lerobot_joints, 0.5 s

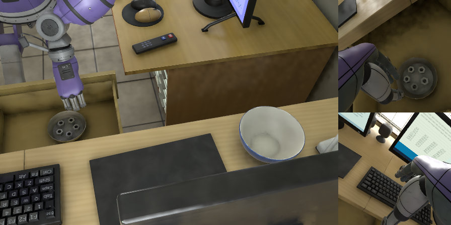R joints 146 11 -81 81 -103 94 -111, 559 50 410, 0 0 -100, 100 0 0, 96, tips 15 -12 123, 21 106 124, 4 106 125, -13 107 122. L joints -31 137 42 133 55 -61 107, 429 155 101, -17 -2 -98, -97 -14 18, 20, tips 15 -29 125, 21 -64 125, 4 -65 125, -12 -65 122. Torso joints 366. Camera 1075 265 853, -58 16 -80, 23 97 4
{"right_j1.pos": 146.1, "right_j2.pos": 10.7, "right_j3.pos": -81.4, "right_j4.pos": 80.6, "right_j5.pos": -102.6, "right_j6.pos": 94.3, "right_j7.pos": -111.4, "right_grip.pos": 100, "right_thumb_x.pos": 14.9, "right_thumb_y.pos": -12.0, "right_thumb_z.pos": 123.1, "right_index_x.pos": 21.1, "right_index_y.pos": 105.6, "right_index_z.pos": 124.2, "right_middle_x.pos": 3.9, "right_middle_y.pos": 106.3, "right_middle_z.pos": 125.3, "right_ring_x.pos": -12.6, "right_ring_y.pos": 106.7, "right_ring_z.pos": 121.6, "left_j1.pos": -30.7, "left_j2.pos": 136.6, "left_j3.pos": 42.1, "left_j4.pos": 133.5, "left_j5.pos": 55.5, "left_j6.pos": -60.9, "left_j7.pos": 107.0, "left_grip.pos": 21, "left_thumb_x.pos": 14.6, "left_thumb_y.pos": -29.3, "left_thumb_z.pos": 124.5, "left_index_x.pos": 21.0, "left_index_y.pos": -64.2, "left_index_z.pos": 125.3, "left_middle_x.pos": 4.1, "left_middle_y.pos": -64.6, "left_middle_z.pos": 125.3, "left_ring_x.pos": -12.5, "left_ring_y.pos": -64.8, "left_ring_z.pos": 121.7, "t1.pos": 365.8}

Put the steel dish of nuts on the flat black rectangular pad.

{"right_j1.pos": 146.1, "right_j2.pos": 10.7, "right_j3.pos": -81.4, "right_j4.pos": 80.7, "right_j5.pos": -102.6, "right_j6.pos": 94.2, "right_j7.pos": -111.3, "right_grip.pos": 100, "right_thumb_x.pos": 14.9, "right_thumb_y.pos": -12.0, "right_thumb_z.pos": 123.1, "right_index_x.pos": 21.1, "right_index_y.pos": 105.6, "right_index_z.pos": 124.2, "right_middle_x.pos": 3.9, "right_middle_y.pos": 106.3, "right_middle_z.pos": 125.3, "right_ring_x.pos": -12.6, "right_ring_y.pos": 106.7, "right_ring_z.pos": 121.6, "left_j1.pos": -44.0, "left_j2.pos": 139.8, "left_j3.pos": 49.9, "left_j4.pos": 129.8, "left_j5.pos": 55.7, "left_j6.pos": -64.5, "left_j7.pos": 108.9, "left_grip.pos": 15, "left_thumb_x.pos": 14.6, "left_thumb_y.pos": -31.8, "left_thumb_z.pos": 124.5, "left_index_x.pos": 21.0, "left_index_y.pos": -61.2, "left_index_z.pos": 124.8, "left_middle_x.pos": 4.1, "left_middle_y.pos": -62.1, "left_middle_z.pos": 124.8, "left_ring_x.pos": -12.5, "left_ring_y.pos": -61.8, "left_ring_z.pos": 121.7, "t1.pos": 366.3}
